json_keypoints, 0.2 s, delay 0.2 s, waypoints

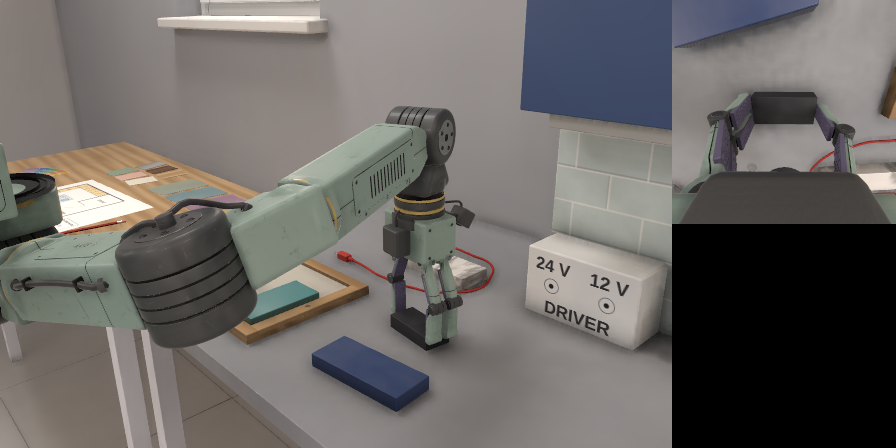R 643 -278 28, 0 -1 -100, 15 99 -1, 79. Base. Camera 81 -798 442, 59 73 -34, 76 -64 -4
{"arm": {"points": [643.3, -277.5, 148.4, 635.8, -327.0, 28.7, 650.9, -229.4, 28.1]}, "base": [0.0, 0.0, 0.000]}

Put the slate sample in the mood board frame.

{"arm": {"points": [641.6, -275.3, 173.2, 635.7, -318.3, 53.0, 648.3, -231.4, 53.3]}, "base": [0.5, -0.3, 0.000]}
